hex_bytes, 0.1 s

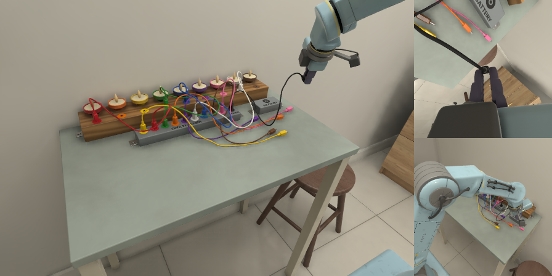R 301 300 704, 4 93 37, 1 -37 93, 11. Base. Camera 1244, 1 60 80, 100 -2 0

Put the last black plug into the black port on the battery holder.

87286380C81589E916FFF800800800
